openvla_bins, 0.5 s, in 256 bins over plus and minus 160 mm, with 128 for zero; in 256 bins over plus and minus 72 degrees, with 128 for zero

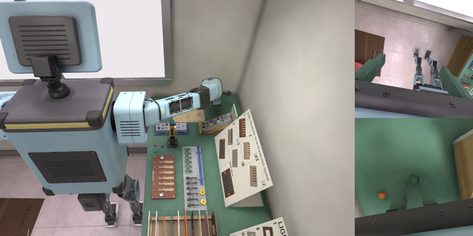R 270 -69 1493, 26 61 75, 2 77 -63, 24. L -696 -324 1133, 0 63 77, 100 -3 2, 110. Base. Camera 1146, 0 -64 -77

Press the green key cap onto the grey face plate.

130 139 141 128 128 128 55 128 128 128 128 128 128 255 128 128 128
